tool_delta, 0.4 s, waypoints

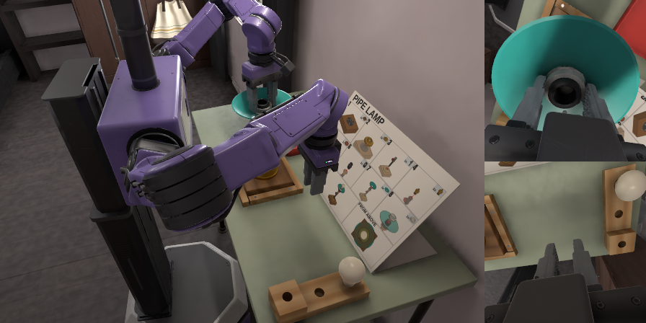R 134 554 560, 0 100 0, 29 0 -96, 22. L 31 497 826, 0 100 0, 85 0 53, 51. Base. Camera 1545, -3 65 76, 100 5 0

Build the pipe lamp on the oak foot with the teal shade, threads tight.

R500500500 L500500500500500616490 B500500500
